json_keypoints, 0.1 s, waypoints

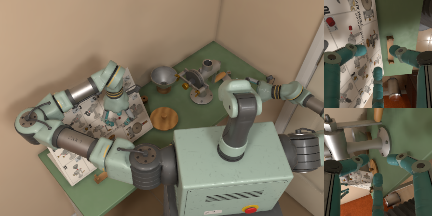R 544 -224 94, 46 80 -39, -60 -4 -80, 36, tips 0 -26 147, 22 13 147, -22 13 147. L 357 301 210, -1 0 -100, -52 -85 1, 45, tips 0 30 146, 26 -15 147, -26 -15 147. Base. Camera -398 221 1227, 61 -7 -79, -11 -99 0
{"right": {"points": [488.6, -320.1, 140.9, 560.7, -223.3, 116.3, 527.0, -225.5, 71.9], "thumb": [0.0, -26.1, 146.6], "index": [22.2, 12.9, 146.6], "middle": [-22.4, 13.0, 146.7]}, "left": {"points": [358.5, 300.8, 330.0, 340.5, 273.1, 210.2, 374.2, 328.1, 209.8], "thumb": [0.0, 29.9, 146.1], "index": [26.3, -15.4, 146.6], "middle": [-26.3, -15.4, 146.9]}, "base": [0.0, 0.0, 0.000]}

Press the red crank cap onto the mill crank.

{"right": {"points": [465.1, -316.5, 135.8, 537.6, -222.3, 103.4, 510.0, -234.0, 56.1], "thumb": [0.0, -26.3, 146.6], "index": [22.8, 13.5, 146.2], "middle": [-22.3, 13.7, 146.4]}, "left": {"points": [358.2, 302.4, 330.0, 340.4, 274.2, 210.3, 374.4, 328.5, 209.6], "thumb": [0.0, 29.1, 146.1], "index": [26.6, -15.6, 146.6], "middle": [-25.8, -15.6, 146.8]}, "base": [-0.1, 0.7, 0.000]}
